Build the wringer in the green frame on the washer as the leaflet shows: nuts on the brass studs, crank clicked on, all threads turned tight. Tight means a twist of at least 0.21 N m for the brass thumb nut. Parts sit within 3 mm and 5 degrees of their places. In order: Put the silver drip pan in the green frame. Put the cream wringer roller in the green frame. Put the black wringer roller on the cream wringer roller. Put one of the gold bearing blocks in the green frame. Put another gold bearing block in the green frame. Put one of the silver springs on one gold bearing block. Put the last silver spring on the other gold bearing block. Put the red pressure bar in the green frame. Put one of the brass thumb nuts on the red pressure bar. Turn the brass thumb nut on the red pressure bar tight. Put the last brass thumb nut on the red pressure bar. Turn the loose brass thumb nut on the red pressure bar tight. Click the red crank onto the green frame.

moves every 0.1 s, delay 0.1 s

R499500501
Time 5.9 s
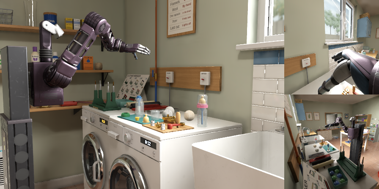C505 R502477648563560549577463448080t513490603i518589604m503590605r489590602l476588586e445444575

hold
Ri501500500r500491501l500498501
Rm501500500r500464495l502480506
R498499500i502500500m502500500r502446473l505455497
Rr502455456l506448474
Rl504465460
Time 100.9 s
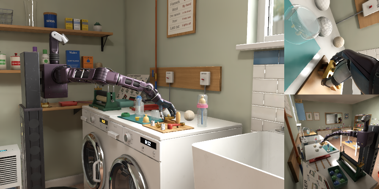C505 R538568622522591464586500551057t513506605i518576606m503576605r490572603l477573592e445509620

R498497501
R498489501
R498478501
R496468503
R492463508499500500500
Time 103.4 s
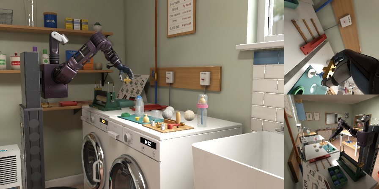C505 R472517711518589458587505549057t513506605i517575606m503576606r489571603l477572592e436455653

R457496551503499499500e475482552
R458498551e475487550
R461499548503499499500e480495545
R465501543502499499500e483500540
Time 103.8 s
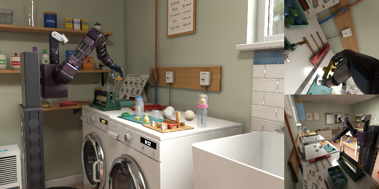C505 R455515731520590461587502550057t513506605i517575606m503576606r489571603l477572592e426447674

R472501535502499499500e485502533
R478501528
R485500519
R491499512
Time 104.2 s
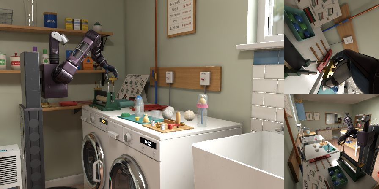C505 R443516747521591463586500551057t513506605i517575606m503576606r489571603l477572592e420447688

R496499505
hold
R499499500
hold
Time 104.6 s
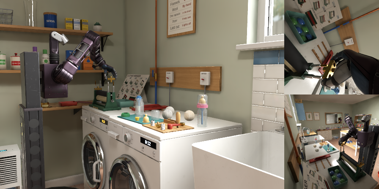C505 R441516750521591464586500551057t513506605i517575606m503576606r489571603l477572592e419448691

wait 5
R500499500
hold
hold
hold
R498506499
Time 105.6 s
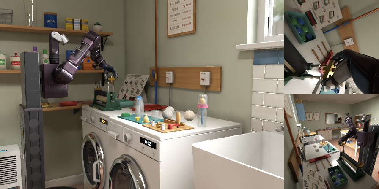C505 R442516750521591464586500551057t513506605i517575606m503576606r489571603l477572592e419448691

R498513498
R499517499
R499517500
R499517500
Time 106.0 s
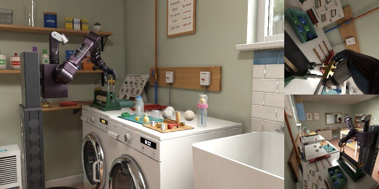C505 R441521749521591463586500551057t513506605i517575606m503576606r489571603l477572592e420449692

R499517500
R499517500e507509506
R499517500e511512506
R499517500e511512506
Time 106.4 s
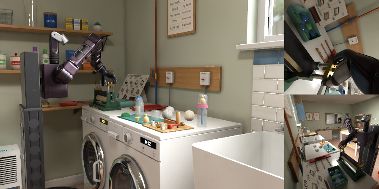C505 R441528749521591464586500551057t512506605i517575606m503576606r489571603l477572592e422452695

R499520500t503515499i501489500m500494499e512514506
R500518501
R499515501
R499513500t500517499i500492500r500499500
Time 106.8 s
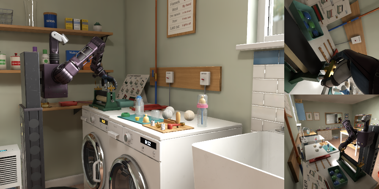C505 R441536749521591463586501551056t514505605i518573606m503575605r489571603l477572592e426457697

R499511500e507510503
R499507500r500498499
hold
hold
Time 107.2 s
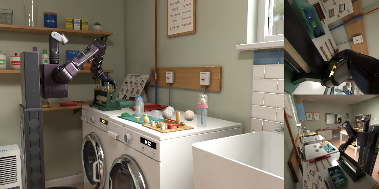C505 R441539749521591464586500551056t513505605i518573606m503575605r489570602l476572592e428461699

R499500501
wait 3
R499499501
hold
hold
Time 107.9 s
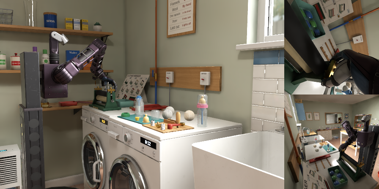C505 R441539749521591463586501551056t513505605i518573606m503575605r489570602l476572592e428461699

hold
Ri499492500r500498501l502500500
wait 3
Rr501500500
Rt500510500i500496500m500498500
Rt500501500i500499500m500499500r499500500l499500500
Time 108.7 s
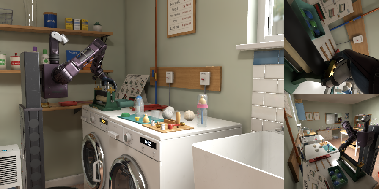C505 R441539749521591464586501551056t513505605i518573606m503575605r489569603l477572592e428461699

Rt500498500i500502500m500502500r499502500l500501500
Rt500496500i500504500m500504500r500504500l500504500
Rt500494500i500508500m500508500r500511500l500508498
Rt500493500i500508500r501513499l500510497
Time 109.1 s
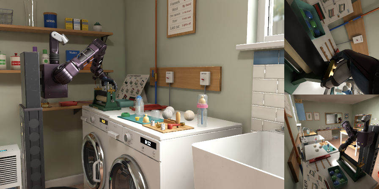C505 R441539749521591464586501551061t513502605i518575606m503577605r489571603l476573592e428461699

Rt500496500i500505500m500504500r501514498l501509496
Rr501510498l501508496
Rl501506496
Ri499500500
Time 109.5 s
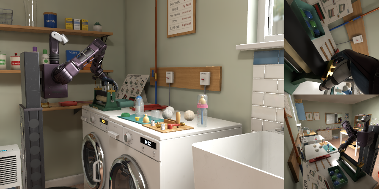C505 R441539749521591464586500551074t513496605i518583606m503583605r490587601l476583588e428461699

Rr500500501l501502499
Rr500498501
Rr500497501l501502499
Rt500502500i500498500m500498500r499499500l501498501
R497494503t500503500i500499500r499498501l500495502
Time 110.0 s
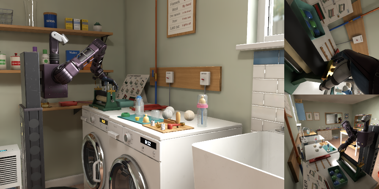C505 R441539749521591464586500551074t513497605i517583606m503583605r490587602l477587586e428461699

R495485506t500507501i500497500m500498500r500498501l500495503
R493474510t500507501i500497500m500498500
R492467512t500507500i500496500m500497500r500499500
R497456509500499500500t500506500i500497500m500497500e486482492
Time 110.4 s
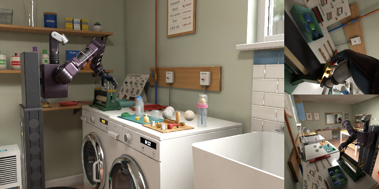C505 R440532752521591464586500551064t513503606i517579606m503580605r490585603l477582589e427459698

R504448503500498501500t499494499i500502500m500501500r500496500e478472484
R517451488500496503500r500496500e487472469
R530463472500493505500e506482454
R540480458500493505500e522494445
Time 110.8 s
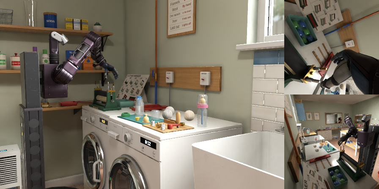C505 R443513751520591465584503554067t512500605i517580606m503580605r490582602l477581589e420449692

R543494452500494505500e527503443
R542504450499495504500e526509445
R540509450499496504500
R538512451499498503500
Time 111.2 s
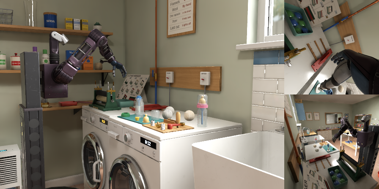C505 R461511731517593466578508561069t512499605i517580606m503581605r490581602l477581589e430449669

R537515450499499502500
R536517450498500502500
R535518450498501502500
R533519450498502501500e510529458
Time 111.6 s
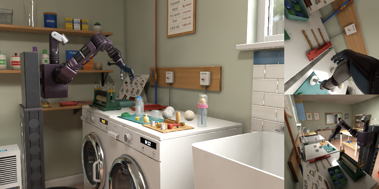C505 R476517711513593465577512562069t512499605i517580606m503581605r490581602l477581589e438458649

R532520449499503500500e508533458
R531520448499505500500e505533461
R530521447499506499500e502533463
R528522448498507499500e501536466
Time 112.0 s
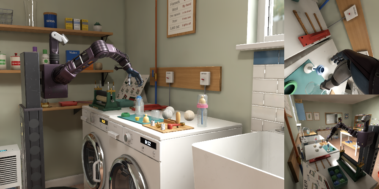C505 R490526689510592463580514558069t512499605i517580606m503581605r490581602l477581589e441470632

R526523448498508498500e498534469
R525523446498510497500e496535471
R524523446498511497500e493532473
R522523445498512496500e492531476
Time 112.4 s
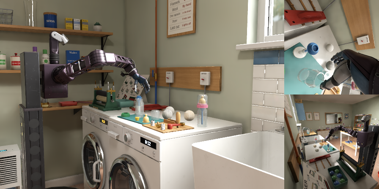C505 R501535667508591460587513548069t512499605i517580606m503581605r490581602l477581589e440484619

R520523444498512496500e491527479
R518523444498514495500e490528480
R517523444497515494500
R515523443497515494500
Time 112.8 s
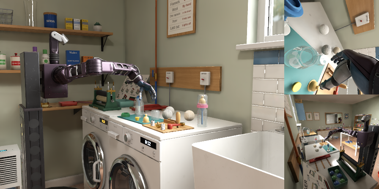C505 R509545644505590457595509531069t512498605i517580606m503581605r490581602l477581589e437496610

R513522443497515494500
R510519446496514494500
R508517451496513495500e495513493
R506513460497510496500
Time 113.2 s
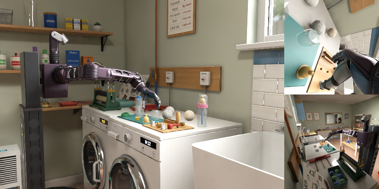C505 R514554621503588452599503510069t512498605i517580606m503581605r490581602l477581589e433503605

R505509469498507497500
R503504480
R501502488499502499500
R500501495
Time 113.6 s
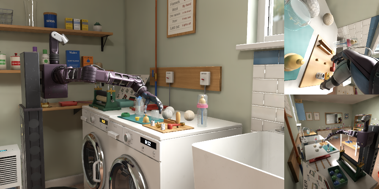C505 R516557609501587450600500502069t512498605i517580606m503581605r490581602l477581589e431506603

hold
hold
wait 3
R499499502
hold
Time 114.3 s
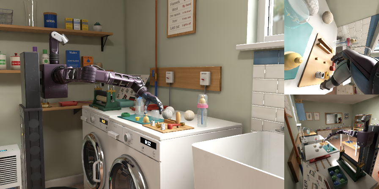C505 R516558608501586450600499501069t512498605i517580606m503581605r490581602l477581589e431506603

hold
hold
R499506497t501509500i500491500m500489500r500490500l500493503
R499512493t501510500i500490500m500488500r500489500l500491503
R499516490t500510499i500491499m500488500r500489500l500490502
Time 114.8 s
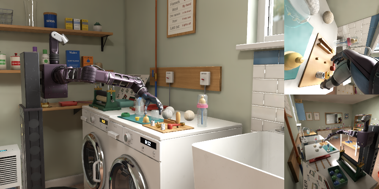C505 R516559607501586449600500501061t513502605i517576606m503576605r490576603l477578591e431506603

R499516490t500508499i500492499m500495500r500496500
R499515491t500503500i500496500m500496500r500495500l500497500
R499514492t500500501i500499500m500499500l500497500
R499512494t500505500i500498500m500498500
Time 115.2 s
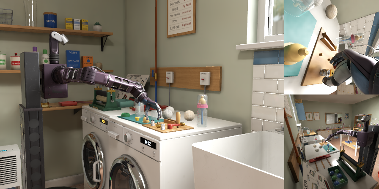C505 R516566603501586450600500501043t513511604i517567605m503567605r490568603l477570592e431507603

R499510495t500503500
R499505497t500506499i500496500m500498500
Rt500499500i500499500m500499500
Rt500499500
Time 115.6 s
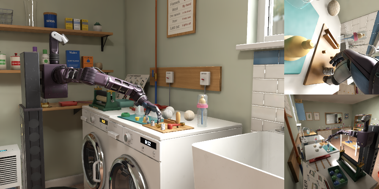C505 R516569601501586450600499501038t513515604i517565605m503565605r490566602l477568592e431508603

Rm500501500
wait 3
Rt500512500i500488500m500488500r500488500l500489500
hold
Rt500511500m500488500r500489500l500490500
Rt500505499i500498499m500499499l500495500
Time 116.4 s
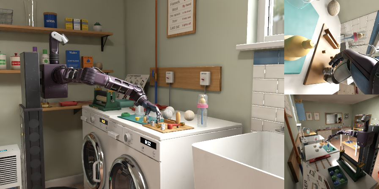C505 R516569601501586450600499501024t513521605i517557605m503558606r490558603l477560592e431508603

Rt501509498i500496499m500498499r500496500l500496500
Rt501511496i500495498r500496500l500496500
Rt500508498i500495499m500497499
Ri500495499m500496499l500497500
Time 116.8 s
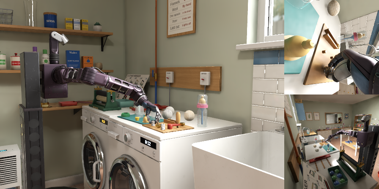C505 R516569601501586450600499501015t513527604i517553605m503555605r490552603l477554592e431508603

Rm500495499
Rt500507498i500495499r500499500
Rt500509498i500495499r500498500
R499498501i500494498m501495498l500499500
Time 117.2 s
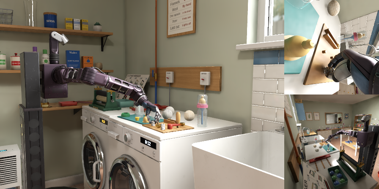C505 R516569601501586450600499501014t513526604i517552605m503554605r490550603l476551592e431508603

R499489501t501510497
R499479502500499500500l500499500
R496471507500494500500t501509498i500496499
R492467515501488500500t500508498
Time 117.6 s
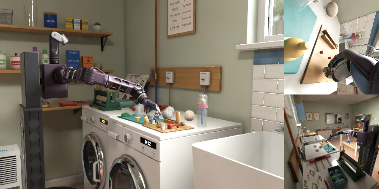C505 R516565601501586450600499501014t513526604i518552605m504554605r490548603l476550592e430508602

R485465530501482500500
R479466544501479500500m500496499
R475470553500478500500t500507498i499497499m500497499
R473473557501479500500t500506498
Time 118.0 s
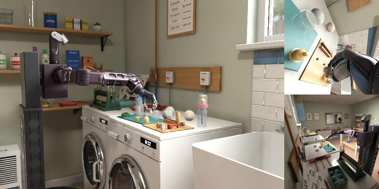C505 R511552612513587452597499523014t513526604i518552605m504554605r490548603l476550592e423509597

R473476558501479500500t500505499
R472478559501480500500t500504499i500498500
R472479559501481501500t500506498i500497499
R472480560501481501500
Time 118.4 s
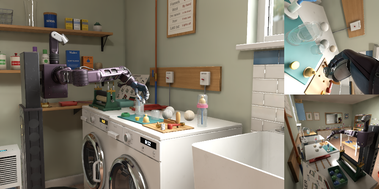C505 R501542635527587458586498551015t513526605i517552605m504554605r490548603l476550592e421509595

R471481561501481501500i500497499
R471483560501481501500t501507498
R471483560501481501500t501510498i500495499m500496499
R471484560500482502500t501511497m500495499e521481519
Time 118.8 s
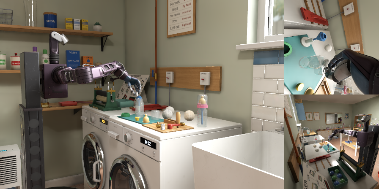C505 R490534659536587467570498571014t513526604i518552605m504554605r490548603l476550592e426506599

R470484560500482502500i500494498
R470484560501482501500t500509498m500496499r500499500
R470486560501482501500t500506499i499496499m500497499
R469486559500483501500t500504499i499498500
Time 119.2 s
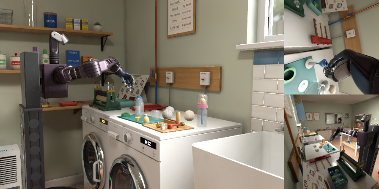C505 R478527683542588477550499587013t513527604i518551605m503554606r490548603l476550592e435498608

R469487559500483501500t500504499m500498499e521474538
R469487559500483500500t500503499i500499499
R468487559501483500500t500502499i500499499
R468488558501483501500
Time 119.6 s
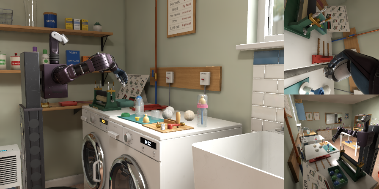C505 R466522707546588487528499596015t513526605i517552605m503554606r490547603l476550592e444487624

R467490558500483501500i500499500
R467490559500483500500t500506499i500498500m500497499e508481551
R466491558500483499500t501510498i500496499m500496499e504482552
R466491557500483499500i500495499e501486552
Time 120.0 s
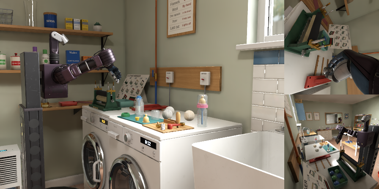C505 R453518731547589498504500600015t513525604i518552605m503554605r490547603l476550592e450479644

R466492557500484499500t500508498l501499500e499490553
R466493557501484499500t500505499i500497499m501497499e496493554
R465495557501484499500t500504499e493496554
R464496557501484499500t499503499i500498499e489498554
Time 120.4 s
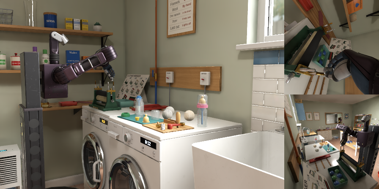C505 R440515755547588508482501598014t513526605i518552605m503554606r490547603l477549592e449474667

R464498557501485499500t499503499i500499500m500498499e486501553
R464498557501485499500t500503499e483504553
R464500556501485499500t500503499e480507552
R465501554501485498500i500499500e478510549
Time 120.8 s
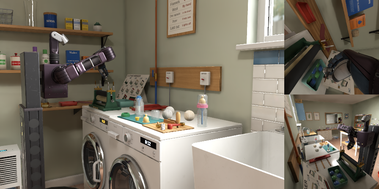C505 R425514778545588518461501592015t513525605i518552605m504554606r490547603l477549592e444474689

R468502549501486498500t500502500e477511544
R472502542502488499500
R479502532502491499500
R486502522501494499500
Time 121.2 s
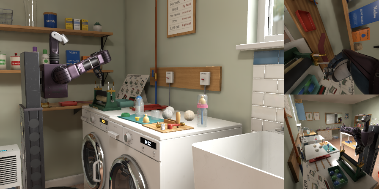C505 R412515799541587527444501583015t513525605i518552605m503554606r490547603l477549592e434478707

R491501514501496500500
R494501509501497500500
R497500504i499500500
hold
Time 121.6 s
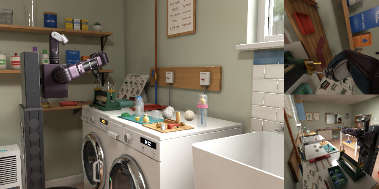C505 R407515806540586531438500579015t513525605i518552605m503554606r490547603l477549592e430482714

hold
Rm500499500
hold
R499500500
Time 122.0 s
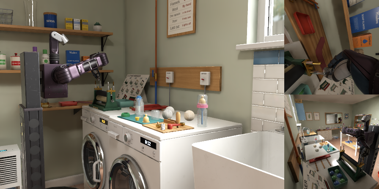C505 R407515806540586531438500578016t513525605i517552606m503554606r490547603l477549592e430482714

hold
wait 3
R499500499
R499500498
hold
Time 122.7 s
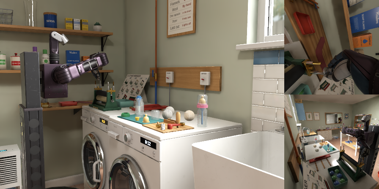C505 R407516806540586531438500578016t513525605i517552606m503554606r490547603l477549592e430482714

hold
R499499500
hold
R498502500
R496508499500499500500
R495513499
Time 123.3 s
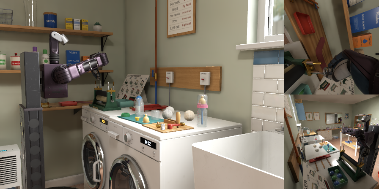C505 R407516806540586531438500579016t513525605i517552606m503554606r490547603l477549592e430482714

R497515499
R499516499
R499516499
R499516500e501504501
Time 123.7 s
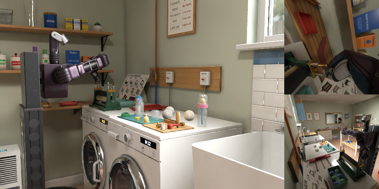C505 R406522806539586532437500578016t513525605i517552606m503554606r490547603l477549592e431485714

R499516500
R499515500
R499514499
R499513499e503513502
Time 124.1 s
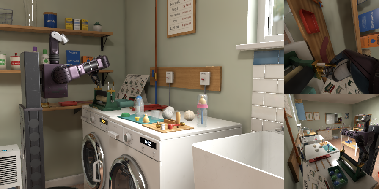C505 R406528806539586532437500578016t513525605i517552606m503554606r490547603l477549592e432487714

R499513499e504517502
R499510500
R500505500
hold
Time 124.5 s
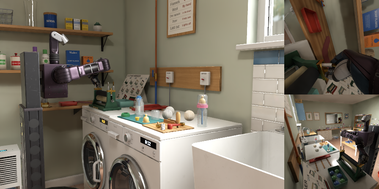C505 R406533806539586532437500578016t513525605i517552606m503554606r490547603l477549592e433492715

hold
hold
Rt500501500
Rt501500500m500499500
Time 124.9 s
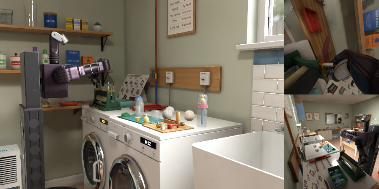C505 R406534806539586532437500578015t513525605i517552606m503554606r490547603l477549592e433492715

Rt500498500i500502500m500502500r500502500l500502500
Rt500496500i500505500m500505500r500505500l500505500
Rt499490500i500510500m500510500r500511500l500514500
Rt499493500m500507500l500510500
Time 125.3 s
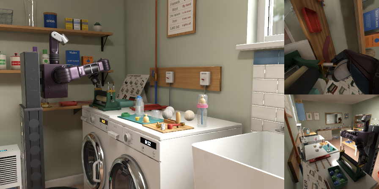C505 R406534806539586532437500578019t513523605i517554606m503556606r490549603l477550592e433492715

Rm500503499r500510500l500508500
Rt500499499l500505499
hold
hold
